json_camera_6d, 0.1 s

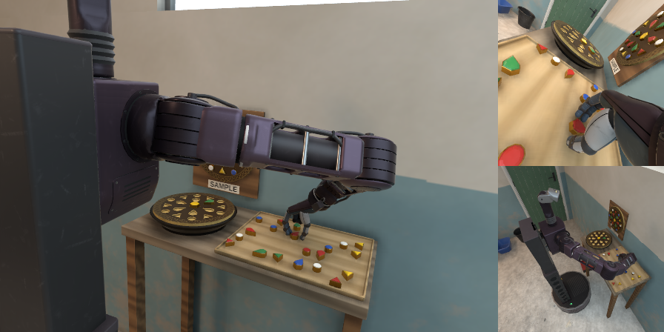R 134 195 883, -7 97 25, -75 -22 62, 31, tips 13 17 104, 20 61 105, 5 61 105, -9 34 55, -18 33 50. Base. Camera 422, 7 -97 -25
{"arm": {"position": [0.134, 0.195, 0.883], "rotation": [-0.657, 0.141, -0.741, -0.750, -0.217, 0.624], "gripper": 0.031, "thumb": [0.013, 0.017, 0.104], "index": [0.020, 0.061, 0.105], "middle": [0.005, 0.061, 0.105], "ring": [-0.009, 0.034, 0.055], "little": [-0.018, 0.033, 0.050]}, "base": [0.000, 0.000, 0.000]}

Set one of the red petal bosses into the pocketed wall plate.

{"arm": {"position": [0.134, 0.195, 0.883], "rotation": [-0.657, 0.141, -0.741, -0.751, -0.216, 0.624], "gripper": 0.023, "thumb": [0.013, 0.022, 0.104], "index": [0.020, 0.057, 0.105], "middle": [0.005, 0.056, 0.105], "ring": [-0.009, 0.034, 0.055], "little": [-0.018, 0.033, 0.050]}, "base": [0.000, 0.000, 0.000]}
